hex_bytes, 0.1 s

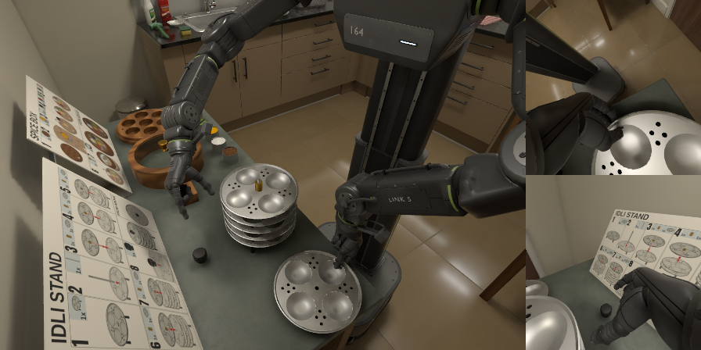R -159 489 457, 49 81 -32, -55 0 -83, 50, tips 13 -4 104, 13 82 105, 5 36 62, -8 34 55, -18 33 50. L 162 618 374, -45 77 -45, -55 -64 -54, 0, tips 14 -33 103, 22 -42 103, 4 -41 103, -8 -34 52, -17 -33 47. Base. Camera 632, -2 67 75, 100 2 0

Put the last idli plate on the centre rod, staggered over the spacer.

79386E8B47F580381060A8008008008008008008008008008008008008008008008048067FE7F77FD7FCFFF8008008008017F180B800800800800800800800800800800800800
